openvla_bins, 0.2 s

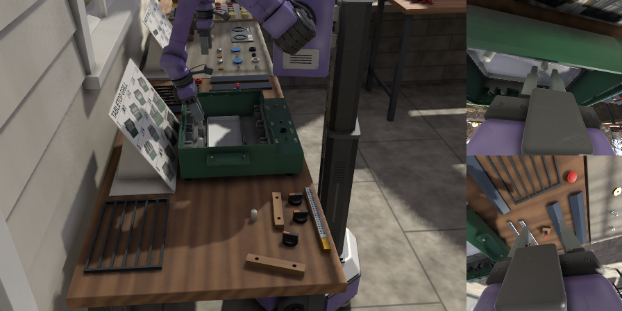R -106 -426 1835, 2 84 53, 13 -53 84, 60. L -113 -133 1534, 34 78 52, -5 -54 84, 28. Base. Camera 814, -2 -84 -53

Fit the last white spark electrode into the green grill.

128 128 128 128 128 128 163 127 107 115 128 128 128 75 128 128 128
